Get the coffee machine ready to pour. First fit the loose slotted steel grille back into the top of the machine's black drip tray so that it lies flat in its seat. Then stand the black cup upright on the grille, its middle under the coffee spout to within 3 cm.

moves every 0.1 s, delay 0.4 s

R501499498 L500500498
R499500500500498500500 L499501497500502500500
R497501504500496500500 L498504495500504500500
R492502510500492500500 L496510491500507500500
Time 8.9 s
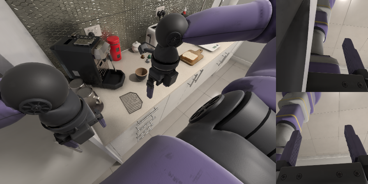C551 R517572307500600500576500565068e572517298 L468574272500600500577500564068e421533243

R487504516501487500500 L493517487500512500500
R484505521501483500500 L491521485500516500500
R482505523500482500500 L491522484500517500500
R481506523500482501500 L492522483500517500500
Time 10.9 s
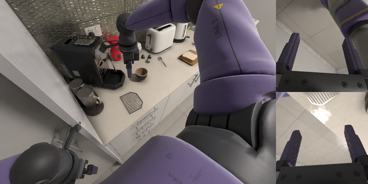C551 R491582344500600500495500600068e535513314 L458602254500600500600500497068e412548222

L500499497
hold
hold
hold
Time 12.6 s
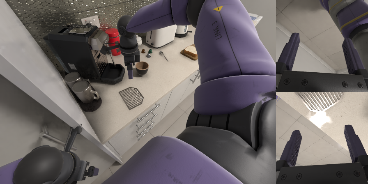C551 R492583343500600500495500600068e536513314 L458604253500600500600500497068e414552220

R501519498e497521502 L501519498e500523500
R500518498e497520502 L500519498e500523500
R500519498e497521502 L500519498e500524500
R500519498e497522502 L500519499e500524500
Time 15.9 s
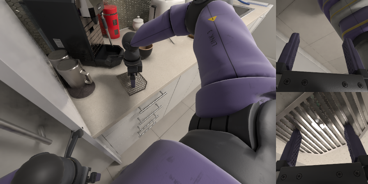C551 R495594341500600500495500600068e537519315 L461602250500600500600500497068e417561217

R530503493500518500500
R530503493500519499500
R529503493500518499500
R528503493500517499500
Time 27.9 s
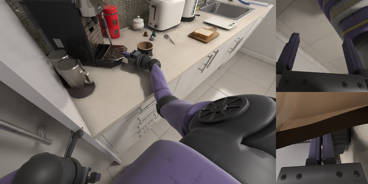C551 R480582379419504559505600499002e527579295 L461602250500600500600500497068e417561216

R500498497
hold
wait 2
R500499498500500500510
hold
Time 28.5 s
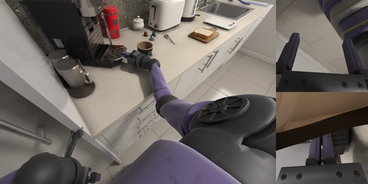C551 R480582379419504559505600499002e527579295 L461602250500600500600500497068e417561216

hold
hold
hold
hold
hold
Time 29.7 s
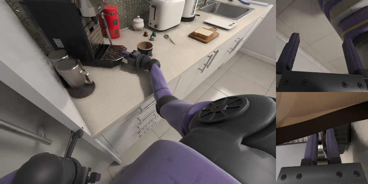C551 R480582379419505559505600499012e527579295 L461602250500600500600500497068e417561216

R503498498499501499500
R501498501497503497500
R500497504494505494500
R500495506491506492500
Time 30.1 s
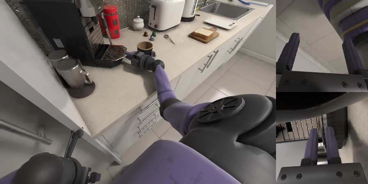C551 R485582377419505559505600499012e530581293 L461602250500600500600500497068e417561216

R500494506490507490500
R500495507490508489500
R500495508489509490500
R501495509489509490500
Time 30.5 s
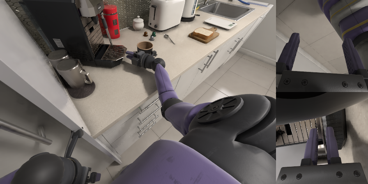C551 R486581379423514562511599491012e532580294 L461602250500600500600500497068e417561216

R502496512490508491500
R502498515492507492500
R502498513494505494500
R501498508496503496500
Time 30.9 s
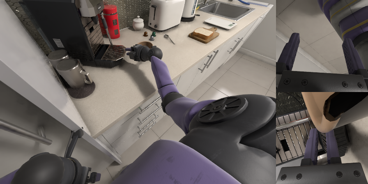C551 R485580382433534566523594476012e531577297 L461602250500600500600500497068e417561216

R499499503
R497499499
R493498498
R489498499
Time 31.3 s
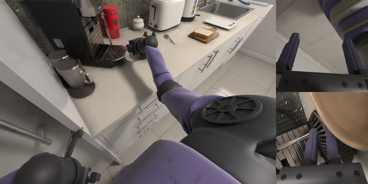C551 R486579389446550567531586460012e526569305 L461602250500600500600500497068e417561216

R488499500
R489499499
R491499499
R492499499
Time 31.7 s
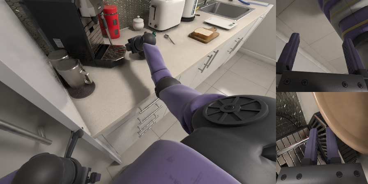C551 R485579390447551567532586459012e525568305 L461602250500600500600500497068e417561216

R493499498
R494498498
R495499498
R497499498
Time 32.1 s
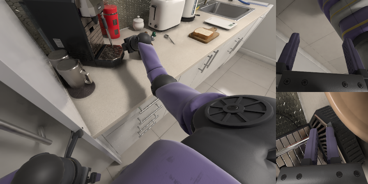C551 R480579391447551567532586460012e522566306 L461602250500600500600500497068e417561216

hold
hold
R506495497501499499500
R512489496502498497520
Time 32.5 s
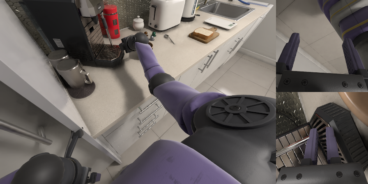C551 R477579391447551567532586460012e520565306 L461602250500600500600500497068e417561216

R516481495504494494500
R516476494506490490500
R514477494507489488500
R512481495508489488500
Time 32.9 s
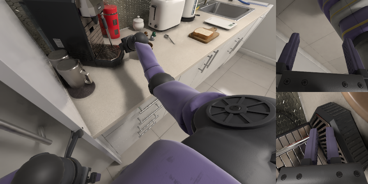C551 R479578391447551567533586461012e522565306 L461602250500600500600500497068e417561216

R511488495508489488500
R510495495507489488500
R509498495507489488500
R508499495508489487500
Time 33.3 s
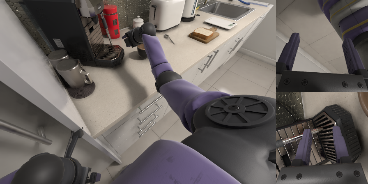C551 R484570390446553565548583472032e526564308 L461602250500600500600500497068e417561216

R508500495508489488500
R508500495507489488500
R508500495507489488500
R509500495507489488500
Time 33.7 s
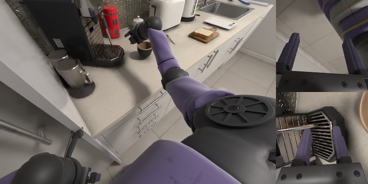C551 R489567388445556562566574491032e531562309 L461602250500600500600500497068e417561216

R508500495507489488500
R508499495508489488500
R509500495508489488500
R508500495507489488500
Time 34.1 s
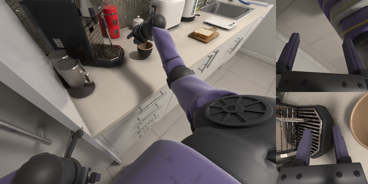C551 R492568387446560559579560512032e535561310 L461602250500600500600500497068e417561216

R508500495507489487500
R508500495507489488500
R509500495507489488500
R509500495508489488500
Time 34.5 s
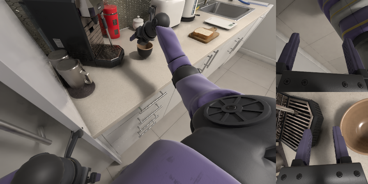C551 R496568386447563557585542532032e539560310 L461602250500600500600500497068e417561216

R509499495508489488500
R509499495507489488500
R508500495507489488500
R507500496507490489500
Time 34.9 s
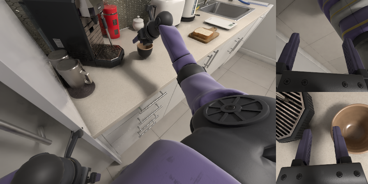C551 R500569384450567555584521550032e543559310 L461602250500600500600500497068e417561216

R505499496505493492500
R504499497503496495500
hold
hold
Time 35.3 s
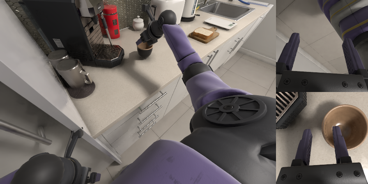C551 R504569383453569555576499565032e547558309 L461602250500600500600500497068e417561216

hold
R499501498500500500494
R499504499
R498508500
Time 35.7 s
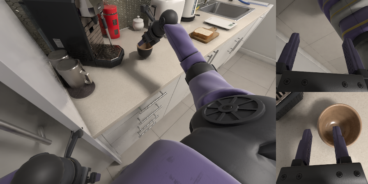C551 R505569383455570555570489571032e548557309 L461602250500600500600500497068e417561216

R496511501
R495514502
R495515503
R495514502
R496512501
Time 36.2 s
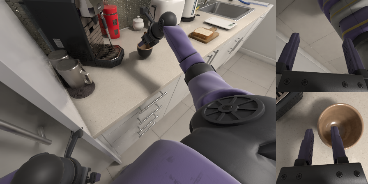C551 R505571383455570555570490571026e548558309 L461602250500600500600500497068e417561216

R497509501
R499505500
hold
hold
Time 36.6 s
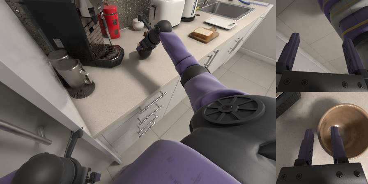C551 R502578385455570555570490571026e545560309 L461602250500600500600500497068e417561216

R500499498500500500474
hold
hold
hold
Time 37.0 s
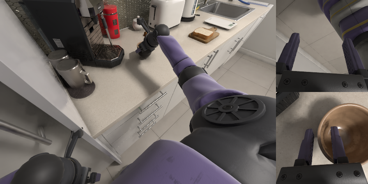C551 R502581386455570555570490571026e544560309 L461602250500600500600500497068e417561216

hold
hold
hold
hold
R500495497
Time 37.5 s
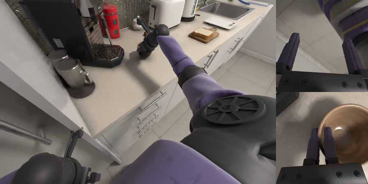C551 R502581386455571555570490571007e543560309 L461602250500600500600500497068e417561216

R500490497
R501482498
R501475498
R500472498
R500474498
R500481498
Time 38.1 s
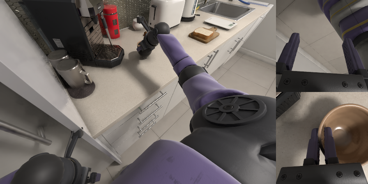C552 R502578386455571555570490571007e544559309 L461602250500600500600500497068e417561216

R500488498
R500493498
hold
hold
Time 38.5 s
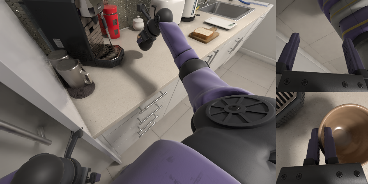C552 R502568386455571555570490571007e543555311 L461602250500600500600500497068e417561216

hold
R494499493501498500500
R487499488501495500500
R476498480500491500500
R466498474500487499500
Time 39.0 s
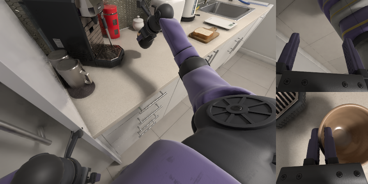C552 R502566386455571555570490571007e543554311 L461602250500600500600500497068e417561216

R460499472500486499500
R459500473500486500500
R460500477500487500500
R462500482501489500500
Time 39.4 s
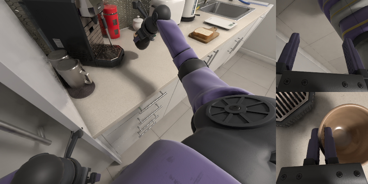C552 R495566382451570551565490576007e542556311 L461602250500600500600500497068e417561216

R464500489501492500500
R465500494500494500500
R466500496500494500500
R468501497501495499500
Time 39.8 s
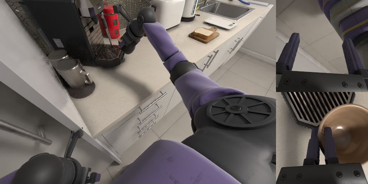C551 R478567371442571540548489587007e536558311 L461602250500600500600500497068e417561216

R475502497501496499500
R483502497
R492502498501499501500
R499502498
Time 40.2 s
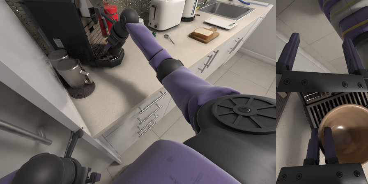C552 R460568369438571533536489593007e521554312 L461602250500600500600500497068e417561216

hold
hold
hold
R501500498500500500519
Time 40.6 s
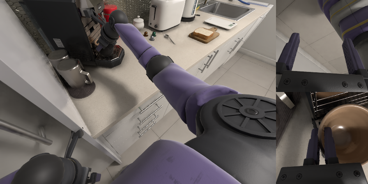C551 R454569369437571531534489594007e518553311 L461602250500600500600500497068e418561216

hold
hold
hold
hold
hold
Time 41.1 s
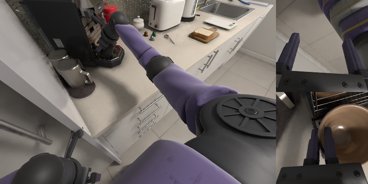C551 R454570369437571531533489594011e518553312 L461602250500600500600500497068e417561216

R502496497
R504493496
R507488495
R511484495
R516483493
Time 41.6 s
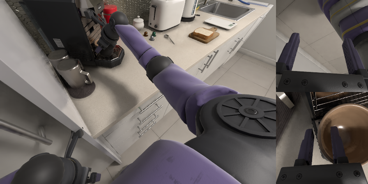C551 R454569369437571531533489594026e518553312 L461602250500600500600500497068e417561216

R522484490
R532489487
R539494485
R540497485
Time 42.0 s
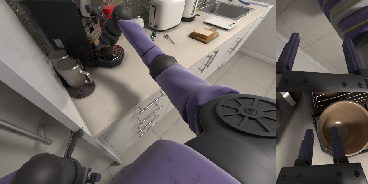C551 R458564367437571531534489594026e520553312 L461602250500600500600500497068e417561216

R536498486
R525498489
R515498493
R507499496
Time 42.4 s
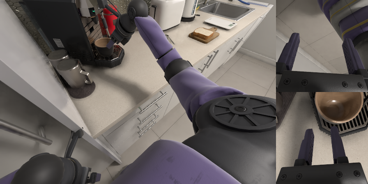C551 R472560362437571532534488593026e532556312 L461602250500600500600500497068e417561216

R502500497
hold
hold
hold
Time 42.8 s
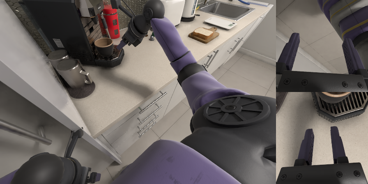C551 R482560359437571532534488593026e543558310 L461602250500600500600500497068e417561216

hold
hold
hold
hold
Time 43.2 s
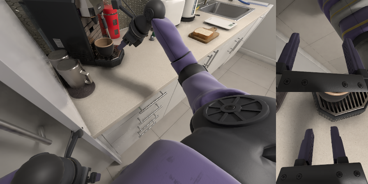C551 R482560359437571531533489594026e543559310 L461602250500600500600500497068e417561216

hold
hold
hold
hold
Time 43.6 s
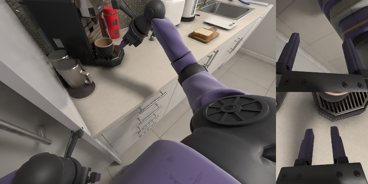C551 R482560359437571531533489594026e543558310 L461602250500600500600500497068e417561216

done
